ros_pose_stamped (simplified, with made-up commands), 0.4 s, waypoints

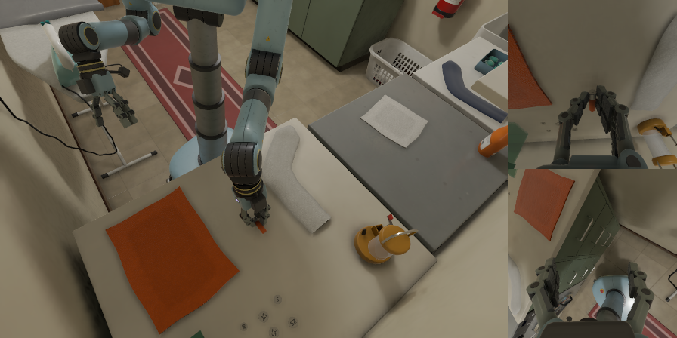R 423 -152 981, 46 30 -84, -13 -91 -40, 104. L 606 295 931, 15 23 -96, -70 71 7, 13. Camera 872 282 1602, -53 -2 -85, -17 98 8
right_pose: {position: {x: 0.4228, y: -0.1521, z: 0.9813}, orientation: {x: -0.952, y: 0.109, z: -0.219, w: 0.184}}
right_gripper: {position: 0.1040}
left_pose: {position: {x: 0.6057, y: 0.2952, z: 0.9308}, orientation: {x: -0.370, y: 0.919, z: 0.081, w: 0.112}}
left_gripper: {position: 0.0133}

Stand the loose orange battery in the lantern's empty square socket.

right_pose: {position: {x: 0.4228, y: -0.1524, z: 0.9813}, orientation: {x: -0.952, y: 0.109, z: -0.219, w: 0.184}}
left_pose: {position: {x: 0.6000, y: 0.3190, z: 0.9470}, orientation: {x: -0.287, y: 0.942, z: 0.142, w: 0.100}}
left_gripper: {position: 0.0001}
